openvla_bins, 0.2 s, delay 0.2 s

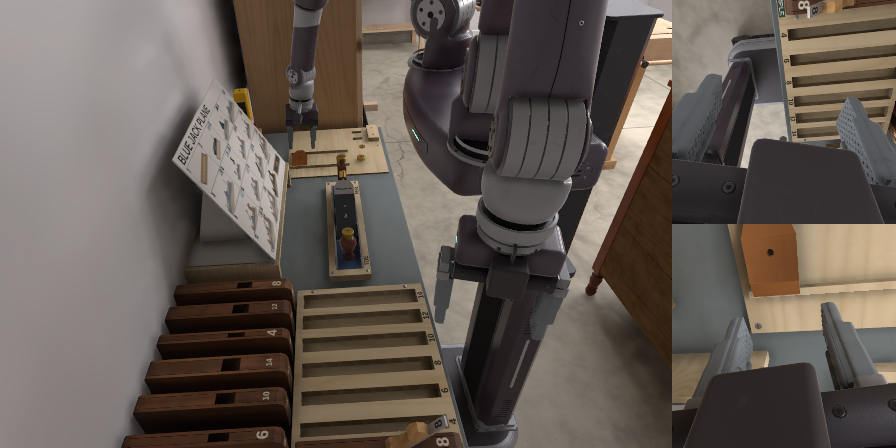R -106 -249 1338, -4 75 66, 99 -5 12, 57. L 173 104 491, 4 78 63, -97 -12 22, 94. Base. Camera 716, -5 -78 -62

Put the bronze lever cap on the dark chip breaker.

123 129 153 122 138 126 155 128 128 128 128 128 128 255 128 128 128
